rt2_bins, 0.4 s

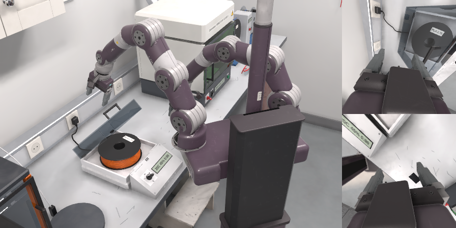R 401 151 170, 2 21 -98, 98 18 5, 94. L 427 496 347, 25 29 -92, -65 -65 -38, 77. Camera -905 480 1112, 81 -19 -56, -26 -97 -4

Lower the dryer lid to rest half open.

0 128 128 128 128 128 128 0 112 110 178 128 128 128 0
